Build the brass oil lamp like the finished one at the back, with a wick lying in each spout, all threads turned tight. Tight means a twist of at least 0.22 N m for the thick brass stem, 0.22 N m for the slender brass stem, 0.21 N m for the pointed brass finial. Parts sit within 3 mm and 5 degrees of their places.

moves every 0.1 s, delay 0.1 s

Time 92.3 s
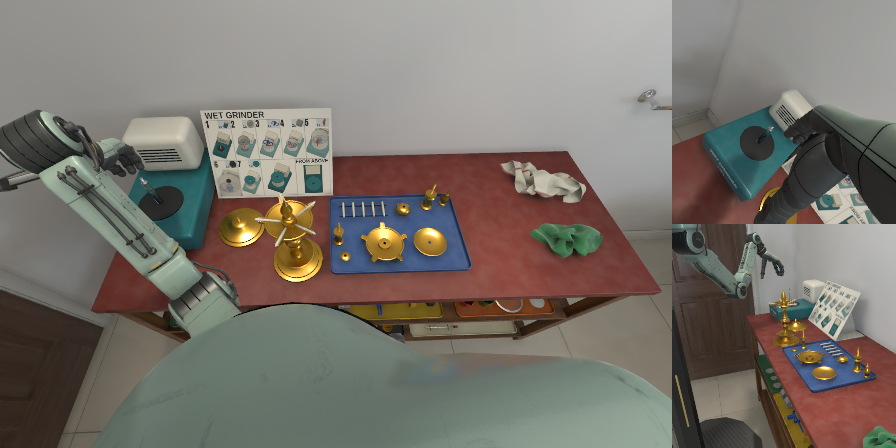C556 R380627356500600500460500592115t519487648i527625649m505626650r484626645e440634293 E477557

hold
R500497500
R500491500e500492500
R500484500e501484500
R500478500e500479500
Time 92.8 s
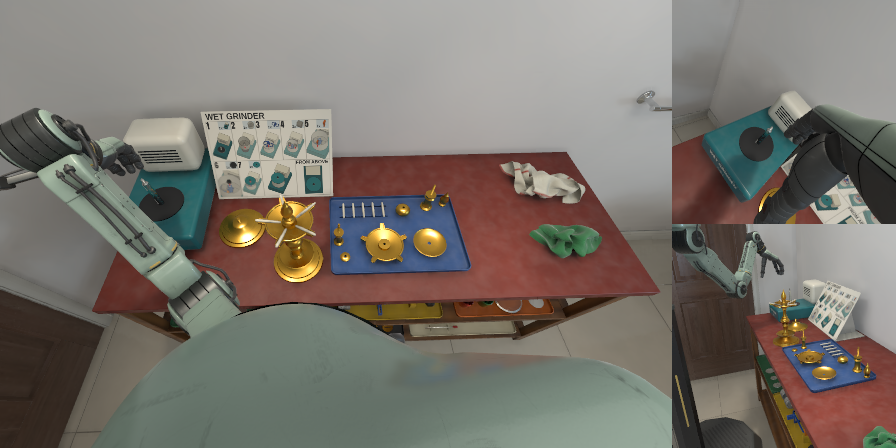C556 R380627356500600500460500592115t519487648i527625649m505626650r484626645e439635293 E477557

R501475500e499477501
R501475500e498477501
R500479500e499479500
R500481500e500480500
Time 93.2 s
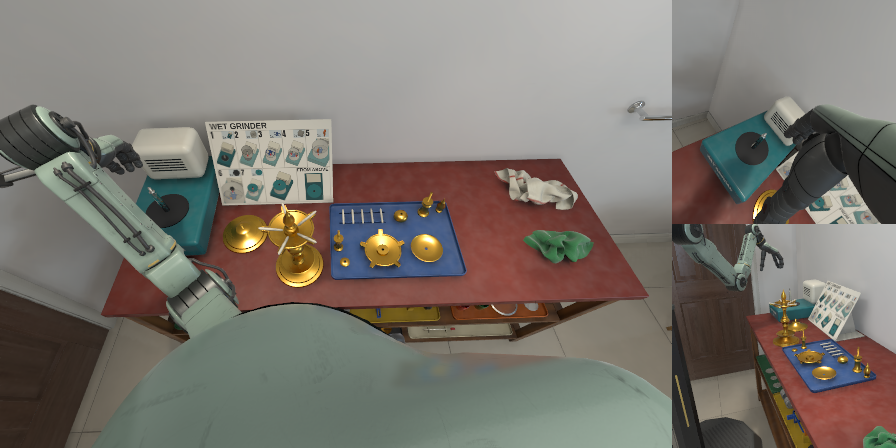C556 R380625357500600500460500592115t519487648i527625649m505626650r484626645e439634294 E477557

R500480500e500480500
R500481500e500481500
R500482500e500482499
R500486500e502484498
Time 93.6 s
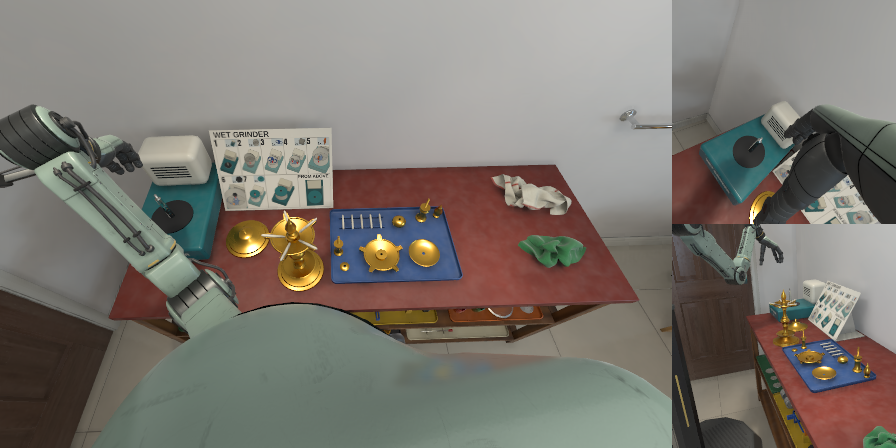C556 R380625357500600500460500592115t519487648i527625649m505626650r484626645e439634294 E477557

R500493500e503490497
hold
hold
hold
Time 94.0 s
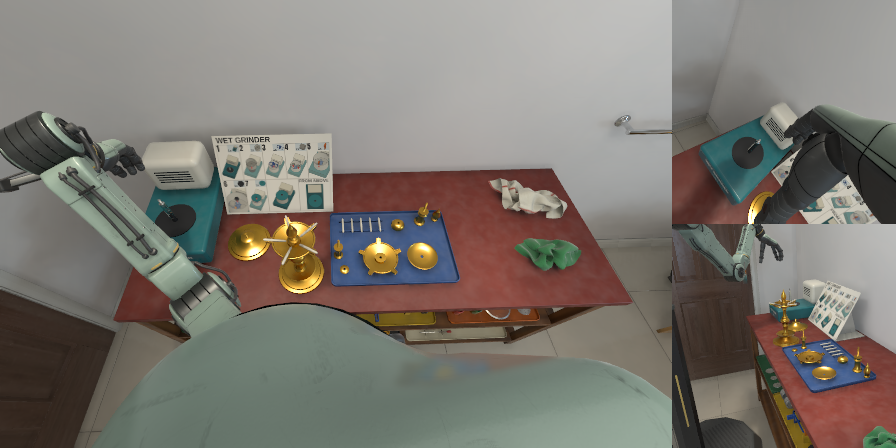C556 R380628356500600500460500592115t519487648i527625649m505626650r484626645e440634293 E477557

hold
Rt501504501i501507497m500508499r500496500
Rt502506501i501505498m500511497r500488502
Ri501505498m500511498r498488502
Rt501503500i501505498m500508498r495488502
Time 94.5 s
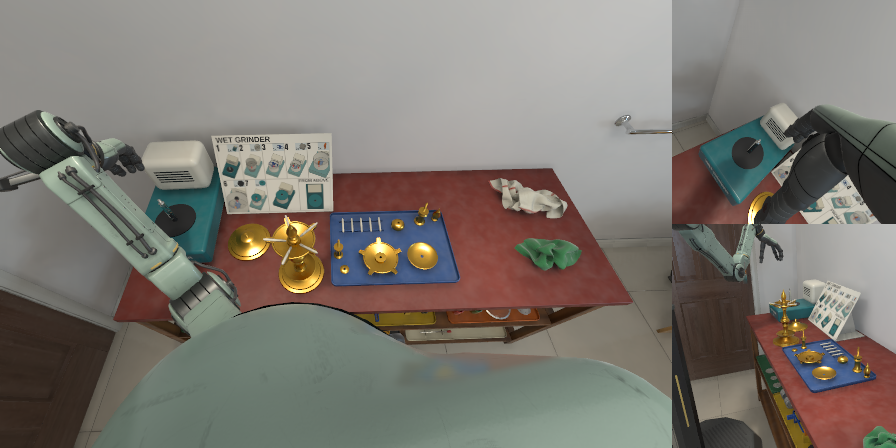C556 R380627357500600500460500592115t520491648i528627648m505632649r484622646e440634293 E477557

Rr496488501
Ri500505498m500504500r498488501
Ri500505498m500503500r500488500
Ri500505498r501490500
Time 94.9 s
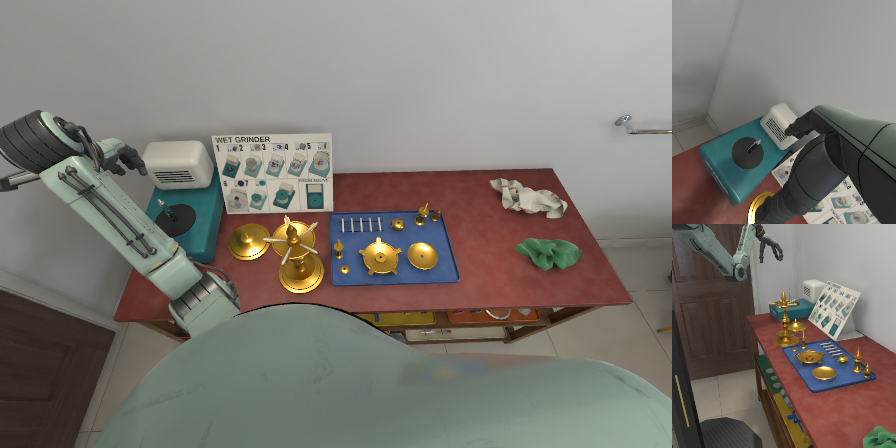C556 R380627357500600500460500592115t521494649i529629648m505640647r479606648e440634293 E477557

Ri501505498r501490500
Ri501505498r501492500
Ri500505497r501492500
Ri500505497r501492500
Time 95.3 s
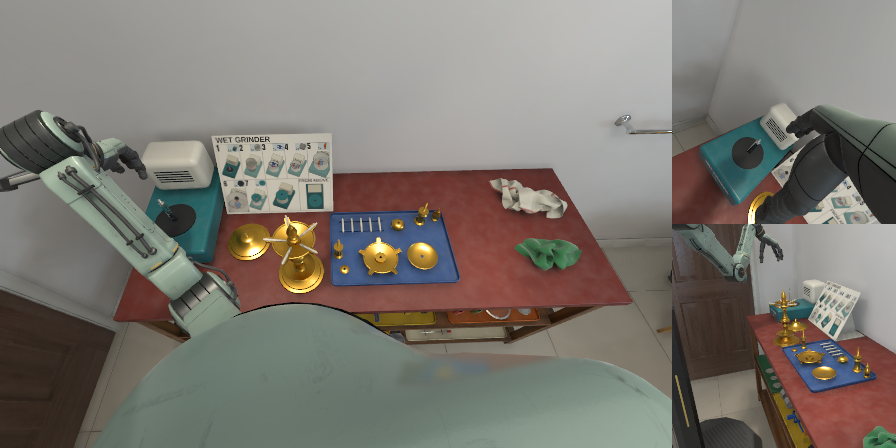C556 R380627357500600500460500592115t521494649i529636645m505642647r481593648e440634293 E477557

R502500500i500505497r500495500
R510501500i500503499r500495500
R519502501501501501500i500501500r501495500
R529502502502502502500r501495500
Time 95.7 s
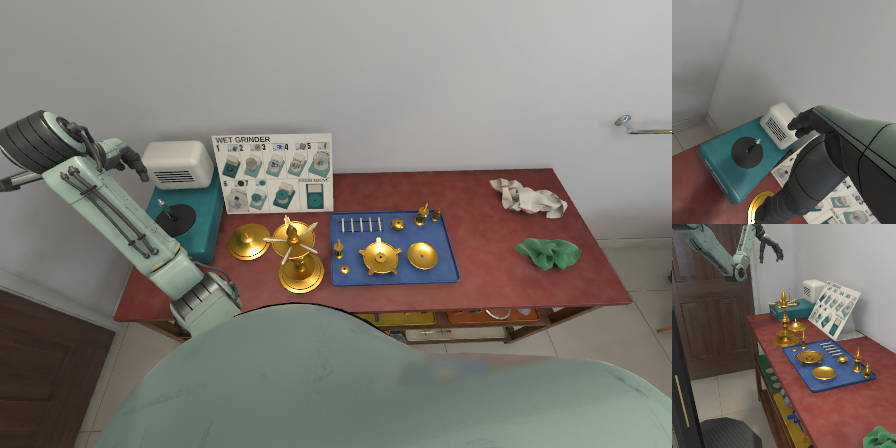C556 R382628357500600500460500592115t521494648i529642642m505642647r481586648e441635293 E477557

R537502502503502503500i500501499r501495500
R545502504504502504500r501494499
R551502505506503505500i500503498r501494499
R554502506508503505500i500503498r501494499
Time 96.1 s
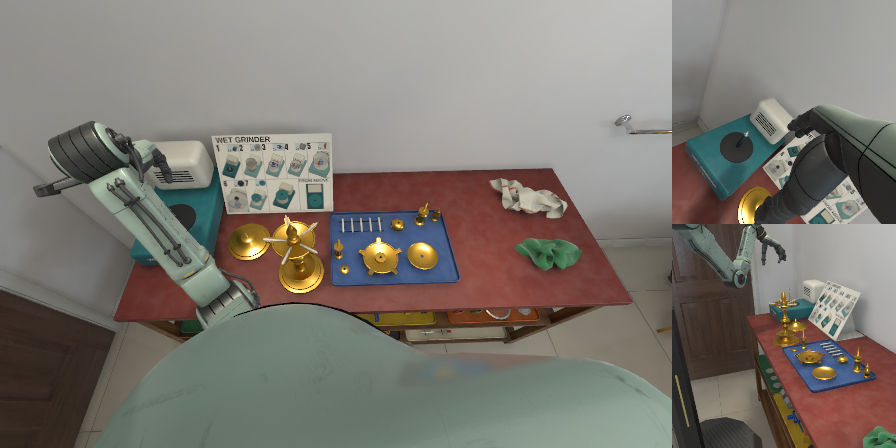C556 R397628358495600505463493593115t521494648i529640643m505642647r482579648e451643292 E477557

R555502507508504505500i500503498r500495499
R555502508509504505500i500503498r500495499
R554502508510504504500i501503498r500495499
R554503508511505503500r501495499
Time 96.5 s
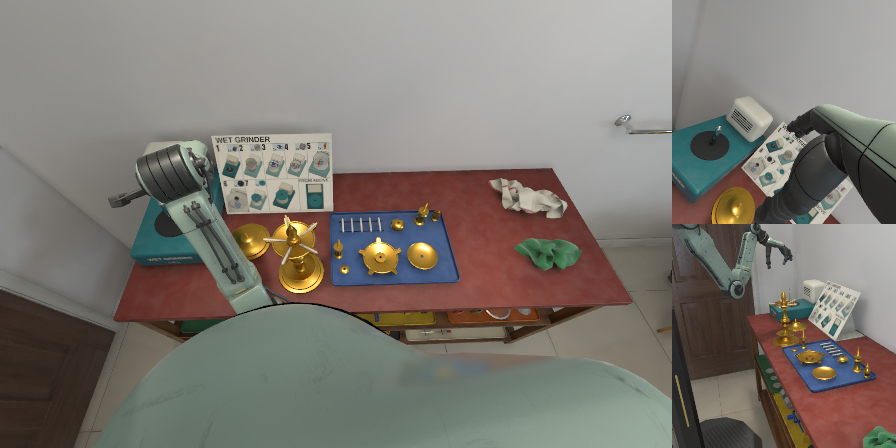C556 R421629362487597519469478592115t521494648i529638644m505642647r483572647e468653286 E477557

R554504508511505502500i500503498r501495499
R553505509510505501500
R553507509510505501500i500503498
R552508509510505500500
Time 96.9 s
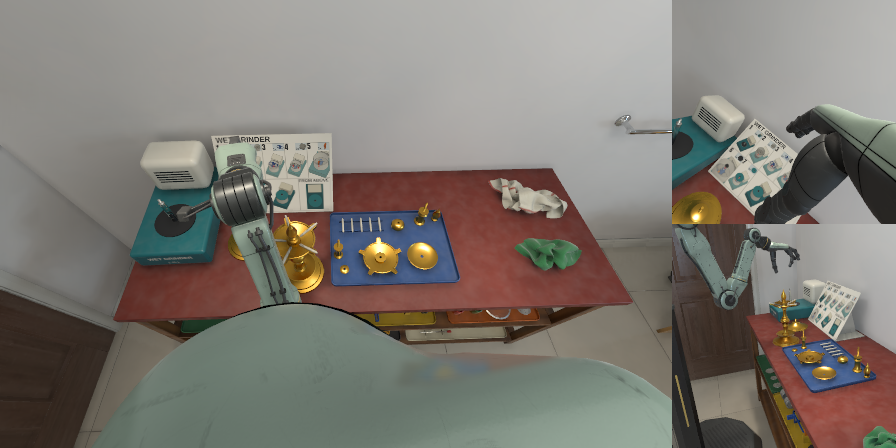C556 R445630366485592536477462589115t521494648i529636645m505642647r484566645e483660275 E477557

R552510509509506498500i500503498
R551512508508506498500
R551513507506506498500i500503498
R551515507504507497500
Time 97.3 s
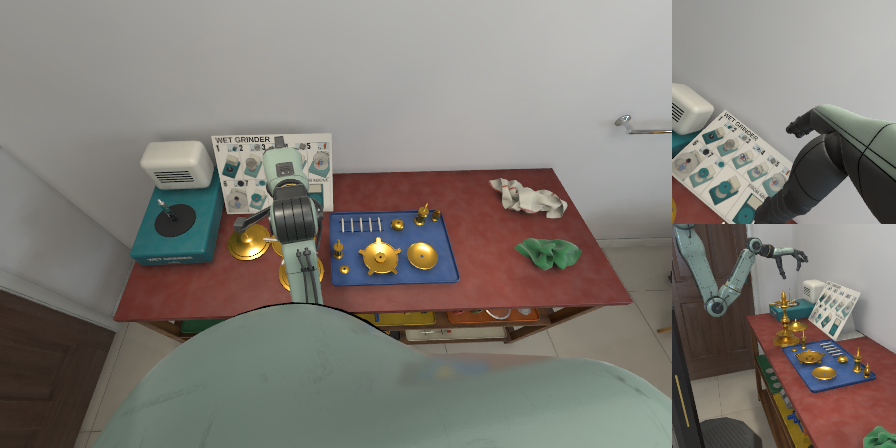C556 R469634371489586549483450585115t521494648i528634645m505642647r484566645e493664261 E477557

R550518507503507496500i501503498
R549520506502507497500
R549522504500508497500
R548524503498509498500i500503498
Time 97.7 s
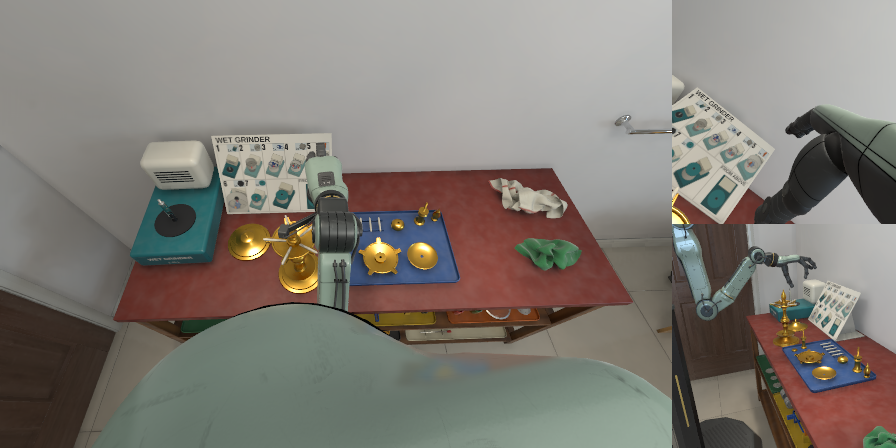C556 R492642374497584554489446584115t521494648i529632646m505642647r484566645e496665253 E477557

R546525502497509499500
R546528501495509499500
R545530501494509500500i500504498
R543531500493510501500i500504498
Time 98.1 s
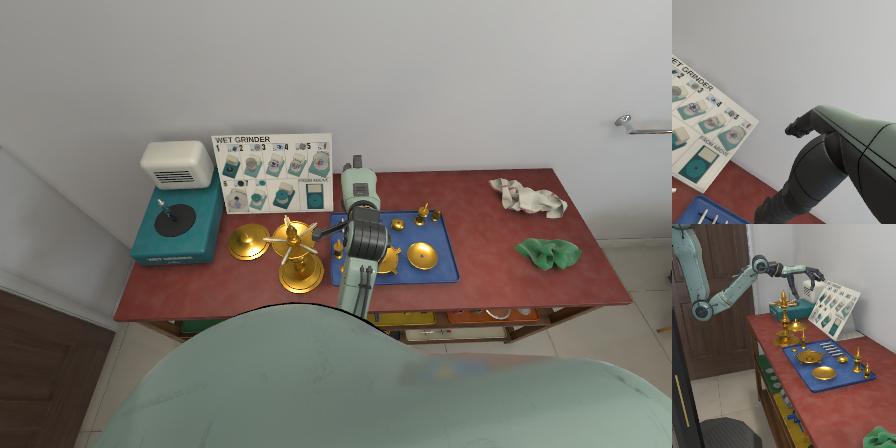C556 R514653374505587550500450587115t521494648i529631647m505642647r484566645e497666250 E477557

R542532498492511502500
R542534497491511503500
R541535497490510505500i500504498
R540536497490510506500
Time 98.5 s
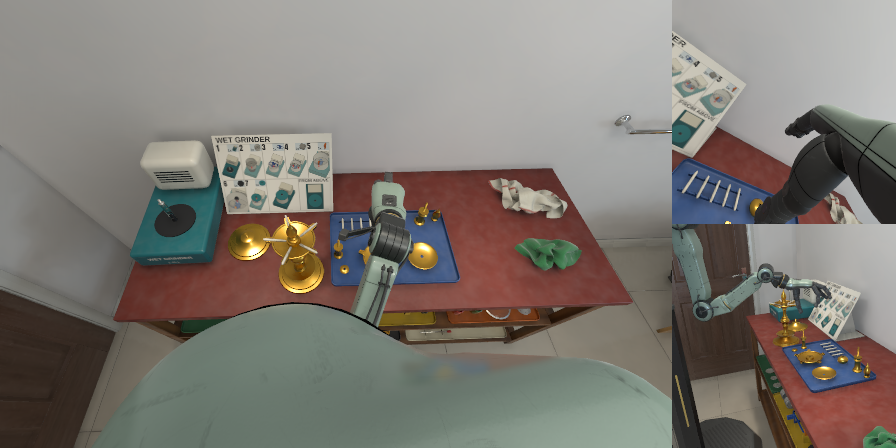C556 R533668373508592538515461591115t521494648i528631647m505642647r484566645e498665252 E477557

R539536496490511506500
R539537495490511506500i500504499
R538538495491511507500
R537539495492511508500
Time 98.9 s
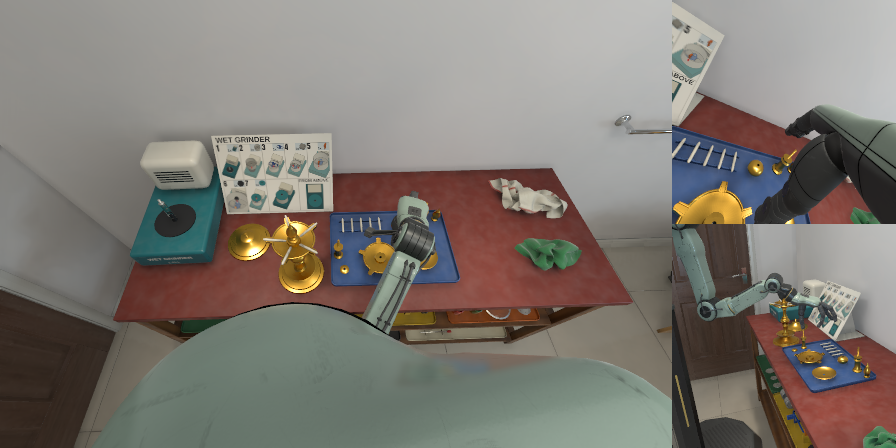C556 R551685371503597523533478592115t521494648i528631647m505642647r484566645e503665258 E477557

R537540495492511507500i501507497
R534538496493510506500i501507496
R530535496495509505500i501507496
R525531497497508504500i500505497
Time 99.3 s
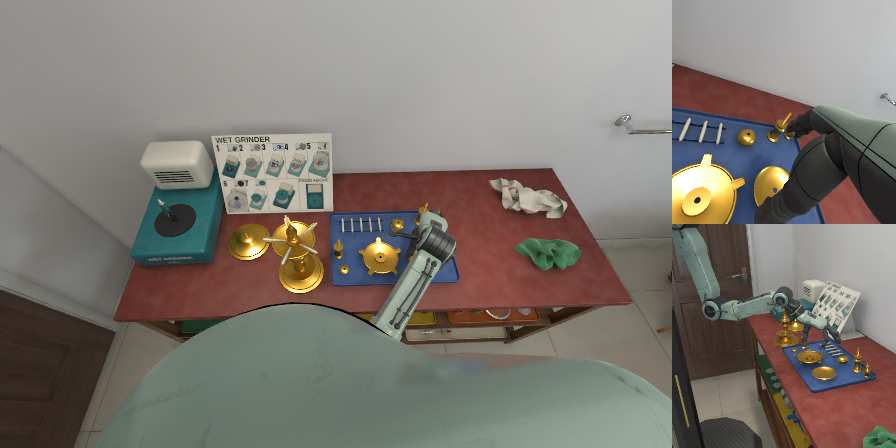C556 R566702368493599511549494587115t521494648i529638644m505642647r484566645e509663265 E477557

R520526498498507503500i500500501
R515519499499506501500
R510514499499504500500i500499501
R505507500500502500500i500502499
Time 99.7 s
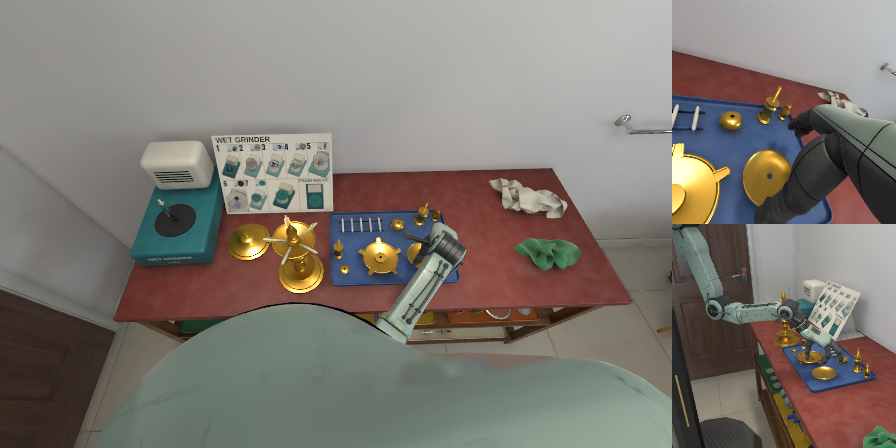C556 R576714367489599508558500581115t521494648i529641642m505642647r484566645e514661268 E477557

hold
hold
Ri500502499
R499501500
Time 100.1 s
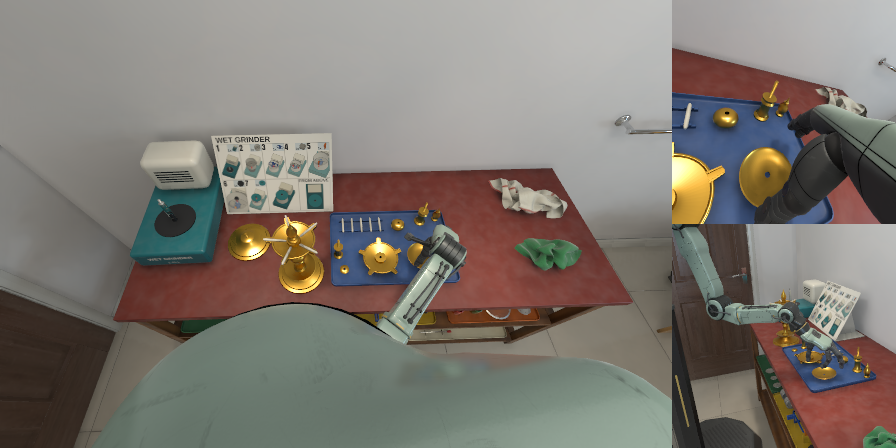C556 R577716367489599508560500580115t521494648i529642642m505642647r484566645e515661269 E477557

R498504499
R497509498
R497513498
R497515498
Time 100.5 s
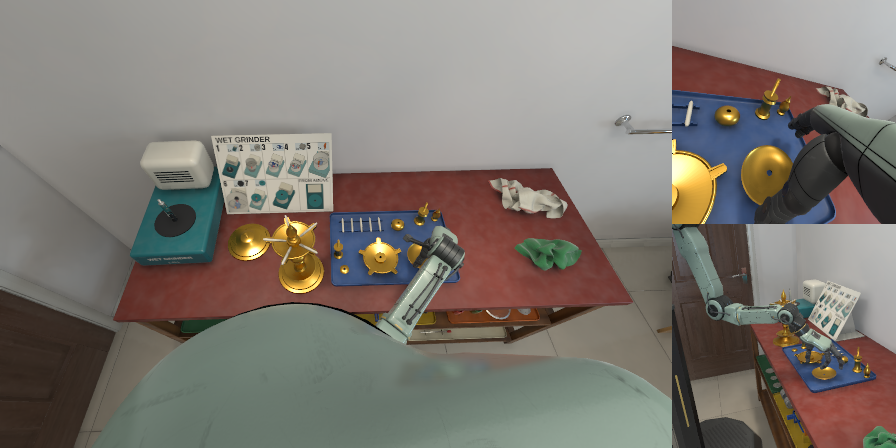C556 R576719366489599508560500580115t521494648i529644641m505642647r484566645e514661268 E477557

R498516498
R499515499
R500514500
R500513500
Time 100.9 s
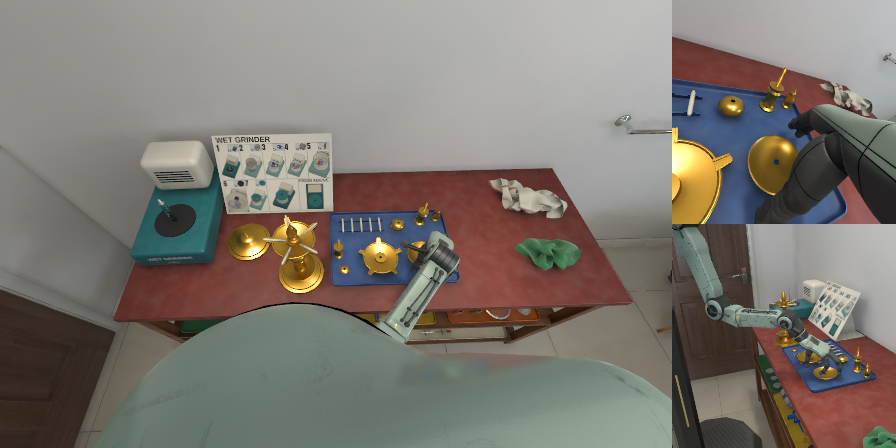C556 R575725366489599508560500580115t521494648i529644641m505642647r484566645e514662267 E477557

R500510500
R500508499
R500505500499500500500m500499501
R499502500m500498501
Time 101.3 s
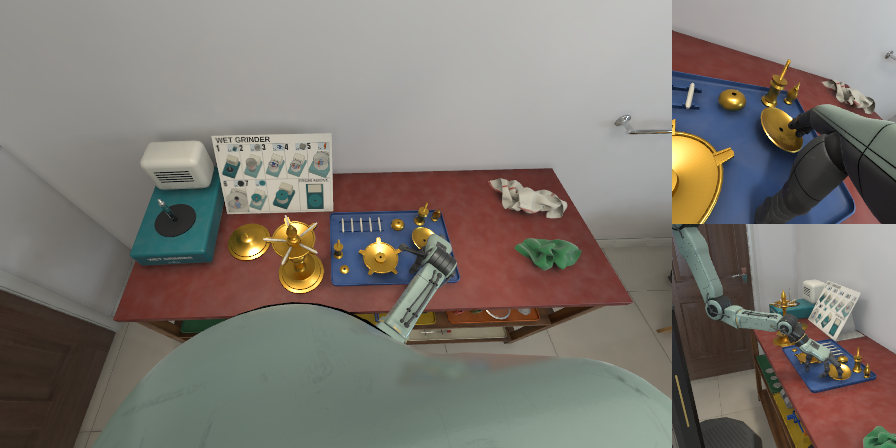C556 R576730366489599509560499580115t521494648i529644641m505644647r484566645e514661268 E477557

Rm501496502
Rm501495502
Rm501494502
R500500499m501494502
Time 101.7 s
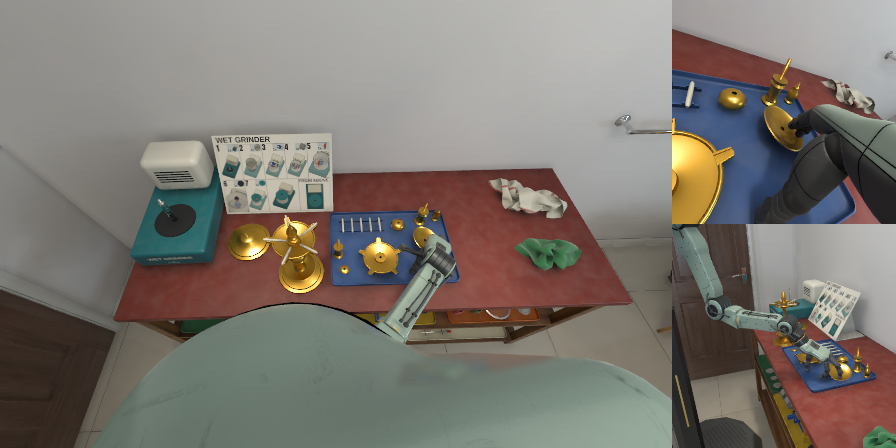C556 R576730366490599509560499580115t521494648i529644641m505643647r484566645e514661268 E477557

R499498499
R499495500
R500492501m500499500
R501490502m499502500
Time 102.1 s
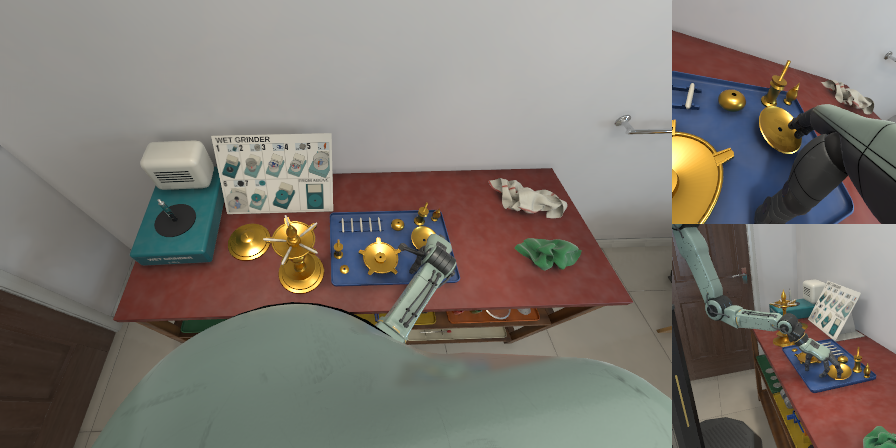C556 R576728366490599509560499580115t521494648i529644641m506640648r484566645e514662268 E477557

R502487506m498504499
R503486512500499500500m499503499
R505487518
R507490523500499500500
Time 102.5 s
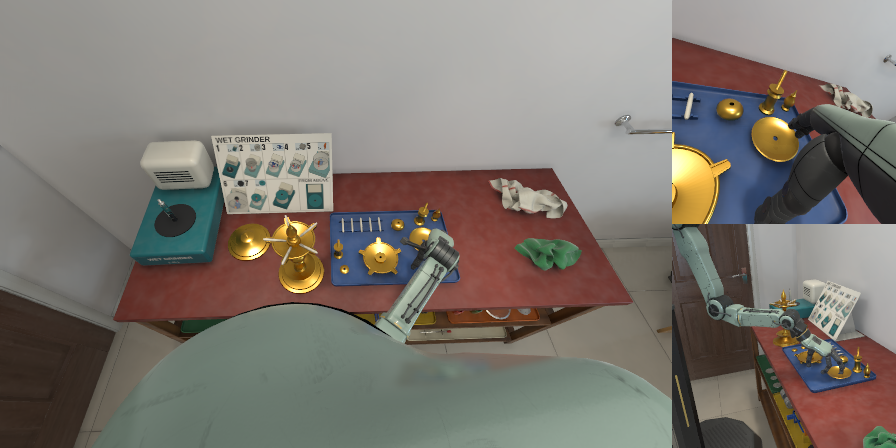C556 R577722370489599508559500581115t521494648i529644641m505642648r484566645e516660272 E477557

R508493526500499500500
R506497524500499500500
R505499518500499500500
R503499509
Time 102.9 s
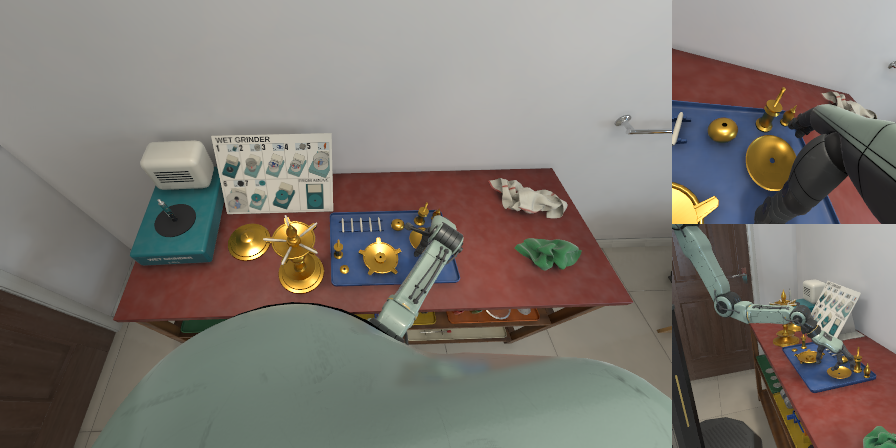C556 R579720379489599508558500581115t521494648i529644641m505642647r484566645e520657279 E477557

hold
hold
hold
R500505501
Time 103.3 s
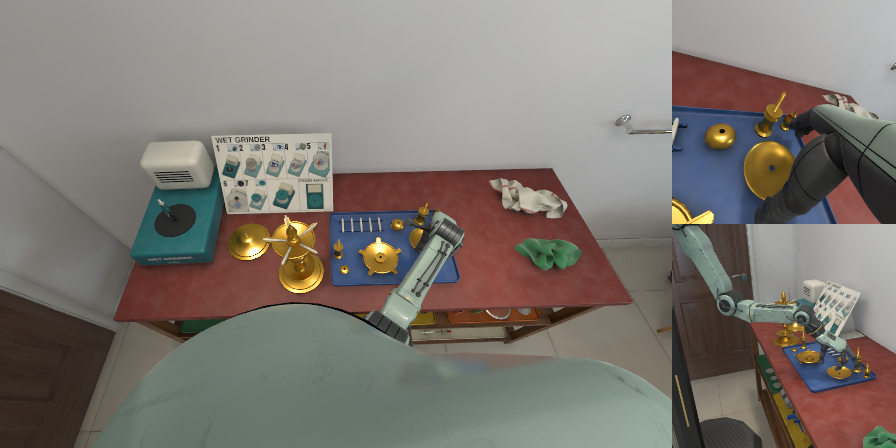C556 R580720382489599508558500582115t521494648i529644641m505642647r484566645e522655281 E477557

R500510502501501500500
R499513501
R499514500
R499514500
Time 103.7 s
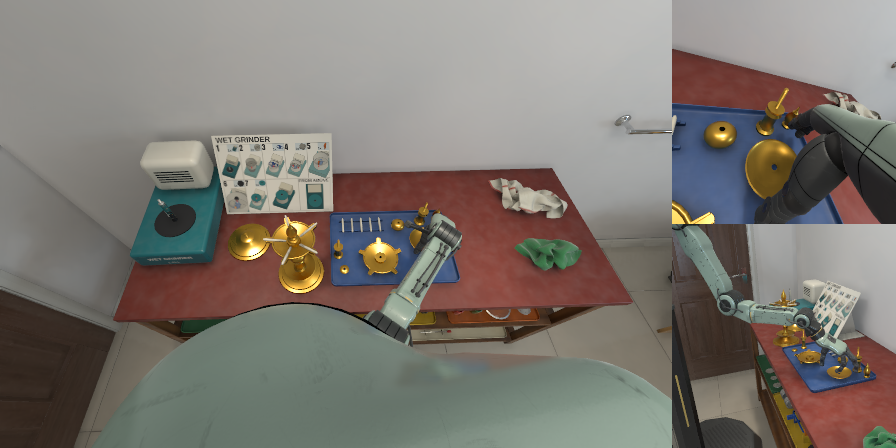C556 R580724382489599508558500581115t521494648i529644641m505642647r484566645e522655281 E477557

R500512500500501500500
R500510500
R499508499r500502501
R499506499r499504502
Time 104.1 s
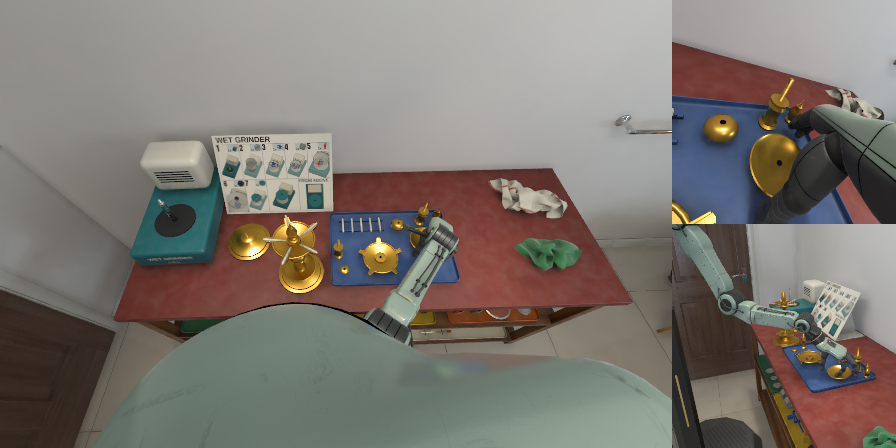C556 R580729382489599509559499581115t521494648i529644641m505642647r484564644e523655282 E477557

Rr499505502
Rr499506503
Rr499507503
Rt501508500i499493503m500492502r499507503
Rt502517502i499493504
